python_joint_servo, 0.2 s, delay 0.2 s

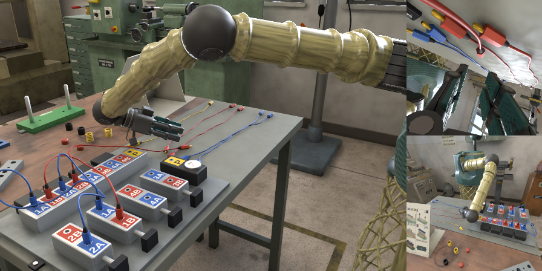R joints 106 18 -53 78 10 -100 -44, 439 -716 71, -83 39 -41, -42 -91 -1, 32. Torso joints 636. Camera 1036 171 548, -57 -71 -42, -77 63 -1
arm.servo_j([1.846, 0.322, -0.917, 1.363, 0.182, -1.737, -0.776])
arm.gripper.move(0.032)
torso.move(0.636)

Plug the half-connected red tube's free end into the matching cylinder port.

arm.servo_j([1.836, 0.249, -0.904, 1.454, 0.128, -1.568, -0.846])
arm.gripper.move(0.022)
